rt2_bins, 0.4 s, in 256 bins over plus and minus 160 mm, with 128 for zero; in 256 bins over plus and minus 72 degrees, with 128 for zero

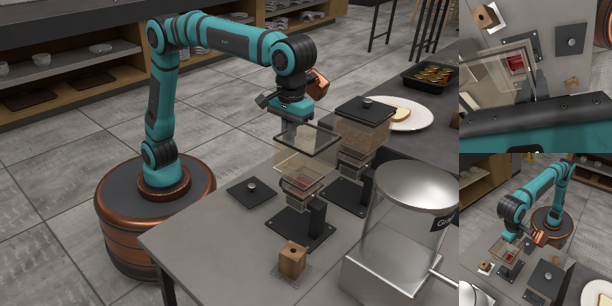R 766 -270 266, 1 -1 -100, -95 32 -1, 5. Camera 1035 -1035 752, -42 72 -54, 87 49 -3

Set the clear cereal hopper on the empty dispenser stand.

0 128 128 128 128 128 128 177
